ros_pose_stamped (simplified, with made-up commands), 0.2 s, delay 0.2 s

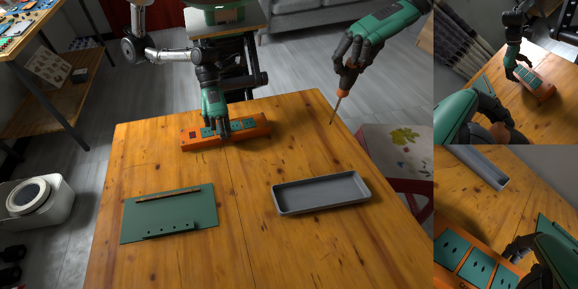R 357 -78 720, 1 1 -100, 100 4 1, 69, tips 15 5 124, 24 88 125, 6 88 125, -10 40 66, -21 39 59. L 440 224 928, 4 -4 -100, 12 99 -3, 24, tips 14 -27 124, 23 -65 125, 6 -67 126, -10 -43 56, -21 -38 54. Base. Camera 856 -111 1237, -64 1 -77, 13 99 -10
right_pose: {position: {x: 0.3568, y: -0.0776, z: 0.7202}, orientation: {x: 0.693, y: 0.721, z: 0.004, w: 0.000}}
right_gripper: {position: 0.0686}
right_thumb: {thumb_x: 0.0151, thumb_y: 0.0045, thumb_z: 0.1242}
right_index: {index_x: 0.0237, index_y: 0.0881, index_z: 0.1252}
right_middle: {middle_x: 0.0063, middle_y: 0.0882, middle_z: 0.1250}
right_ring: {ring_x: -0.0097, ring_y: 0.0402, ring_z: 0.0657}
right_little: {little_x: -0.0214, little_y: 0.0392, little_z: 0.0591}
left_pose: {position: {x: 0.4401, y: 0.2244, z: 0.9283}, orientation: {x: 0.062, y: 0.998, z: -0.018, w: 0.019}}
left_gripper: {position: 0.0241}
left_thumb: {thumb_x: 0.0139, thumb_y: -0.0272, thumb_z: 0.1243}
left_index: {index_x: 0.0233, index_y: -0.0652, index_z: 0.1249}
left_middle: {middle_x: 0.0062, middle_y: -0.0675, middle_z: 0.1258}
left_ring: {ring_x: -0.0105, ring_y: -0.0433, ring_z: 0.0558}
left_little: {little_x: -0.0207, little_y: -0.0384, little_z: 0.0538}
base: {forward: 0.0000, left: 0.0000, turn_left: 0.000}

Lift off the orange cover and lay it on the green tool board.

right_pose: {position: {x: 0.3566, y: -0.0775, z: 0.7228}, orientation: {x: 0.693, y: 0.721, z: 0.004, w: 0.000}}
right_gripper: {position: 0.0520}
right_thumb: {thumb_x: 0.0160, thumb_y: 0.0245, thumb_z: 0.1233}
right_index: {index_x: 0.0227, index_y: 0.0767, index_z: 0.1252}
right_middle: {middle_x: 0.0063, middle_y: 0.0780, middle_z: 0.1240}
right_ring: {ring_x: -0.0096, ring_y: 0.0401, ring_z: 0.0604}
right_little: {little_x: -0.0205, little_y: 0.0397, little_z: 0.0547}
left_pose: {position: {x: 0.4400, y: 0.2245, z: 0.9286}, orientation: {x: 0.062, y: 0.998, z: -0.018, w: 0.019}}
left_gripper: {position: 0.0094}
left_thumb: {thumb_x: 0.0169, thumb_y: -0.0544, thumb_z: 0.1151}
left_index: {index_x: 0.0216, index_y: -0.0536, index_z: 0.1209}
left_middle: {middle_x: 0.0057, middle_y: -0.0522, middle_z: 0.1199}
left_ring: {ring_x: -0.0106, ring_y: -0.0434, ring_z: 0.0555}
left_little: {little_x: -0.0198, little_y: -0.0384, little_z: 0.0540}
